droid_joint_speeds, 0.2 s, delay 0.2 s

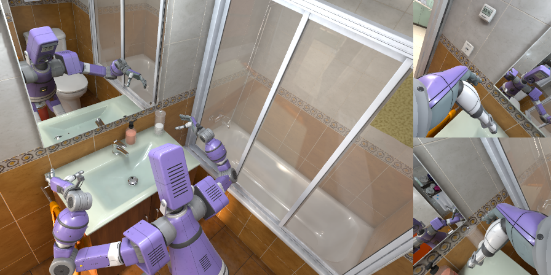R joints 52 65 21 113 53 -62 91, 571 -425 1122, 78 50 -37, 57 -82 10, 96, tips 15 -8 124, 21 102 125, 4 103 125, -12 103 122. L joints 92 54 0 127 54 -99 107, 523 283 1198, 70 -60 -38, -64 -77 4, 96, tips 15 12 123, 21 -106 124, 4 -106 125, -13 -107 122. Torso joints 314. Camera -294 523 2209, 41 -62 -67, -70 -69 20

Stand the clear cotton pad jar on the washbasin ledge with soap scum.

[1.25, -0.45, -1.06, -0.64, -0.48, -0.62, -0.18, 0.01, 0.000, 0.000, 0.000, 0.000, 0.000, 0.000, 0.000, 0.000, 0.000, 0.000, 0.000, 0.000, -0.47, 0.34, 0.48, -0.29, 0.13, 0.01, -0.53, 0.00, 0.000, 0.000, 0.000, 0.000, 0.000, 0.000, 0.000, 0.000, 0.000, 0.000, 0.000, 0.000, 0.000]
